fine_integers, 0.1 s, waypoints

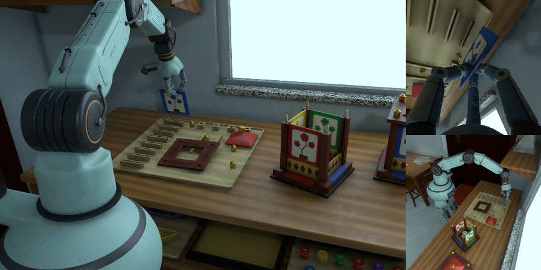R 720 130 149, 27 0 -96, 96 -3 27, 0, tips 0 -11 146, 6 4 146, -5 3 146. Base. Camera -532 -498 660, 82 35 -45, 36 -93 -6
71998,13013,14940,21076,20376,2899,36,0,-1140,14592,588,369,14596,-519,340,14612,0,0,0

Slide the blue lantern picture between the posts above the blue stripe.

68350,3518,19908,24395,17644,3703,0,0,124,13922,-932,-479,13489,1036,-624,13470,3,-36,0
